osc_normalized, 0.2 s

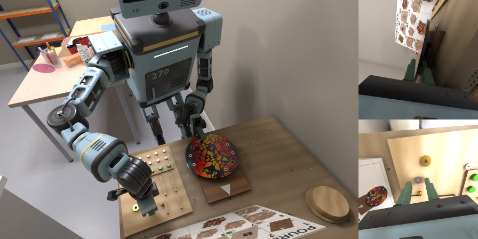R 575 -362 36, 0 0 -100, -100 9 0, 34. L 437 -31 34, 96 -26 3, 3 -1 -100, 16. Base. Camera 873 -361 685, -65 33 -69, 51 85 -8

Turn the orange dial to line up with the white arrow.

[0.000, 0.000, 0.000, 0.000, 0.000, 0.000, 0.39, 0.000, 0.000, 0.000, 0.000, 0.000, 0.000, 0.71, 0.000, 0.000, 0.000]
